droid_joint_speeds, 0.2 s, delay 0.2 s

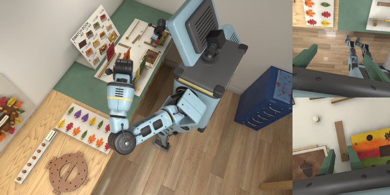R joints 47 47 -46 87 52 -76 -162, 514 -357 864, 26 3 -97, 16 -99 1, 31. L joints 123 71 -81 128 118 -110 62, 283 320 1229, 0 0 -100, 0 -100 0, 110. Torso joints 514. Base. Camera -29 696 2120, 21 -41 -89, -83 -55 6

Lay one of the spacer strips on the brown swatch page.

[-0.17, 0.01, -0.01, -0.05, -0.06, 0.22, 0.08, 0.72, 0.00, 0.00, 0.00, 0.00, 0.00, 0.00, 0.00, 0.00, 0.000, 0.000, 0.000, 0.00]
